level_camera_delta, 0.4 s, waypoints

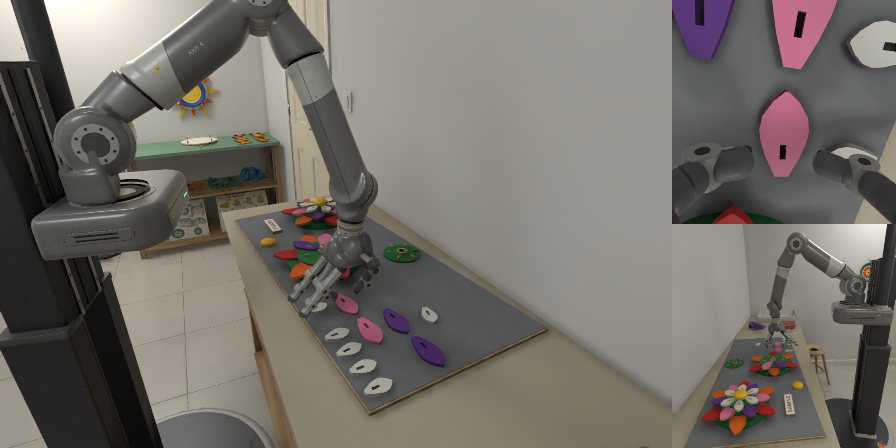R 5 521 780, -8 99 5, -86 -5 -51, 45, tips 0 -35 158, 30 125 157, 0 33 160, -30 125 157. Base. Camera 563, -1 39 92, 100 3 0

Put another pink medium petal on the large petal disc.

R499520500500501500501t500500500i500499500m500501500r500499500 B500500500
